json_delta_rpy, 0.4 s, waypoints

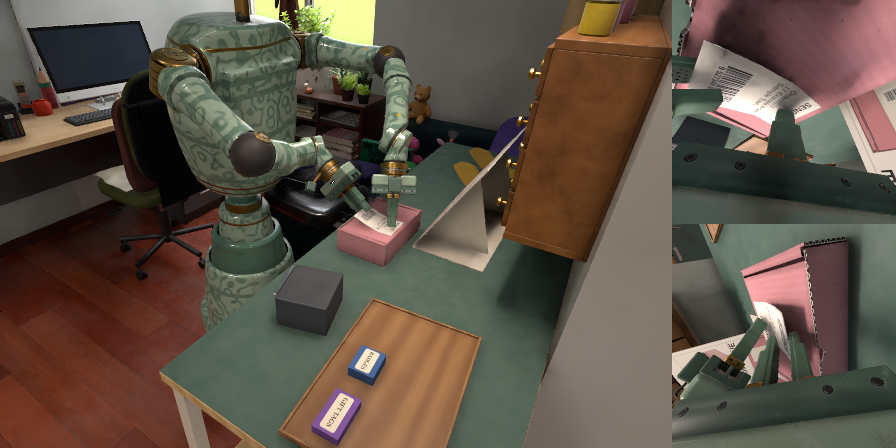R 477 -28 91, 79 0 -61, -61 1 -79, 14. L 562 -30 81, 23 -41 -89, 87 49 0, 0. Base. Camera 925 -890 629, -45 73 -52, 84 54 2

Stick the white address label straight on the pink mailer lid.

{"right": {"position": {"x": -6.1, "y": 0.3, "z": 6.8}, "rotation": {"roll": -0.1, "pitch": 0.1, "yaw": -0.3}}, "left": {"position": {"x": -0.6, "y": -0.1, "z": -5.9}, "rotation": {"roll": -0.5, "pitch": 0.3, "yaw": 0.0}}, "base": {"forward": 0.0, "left": 0.3, "turn_left": 0.0}}
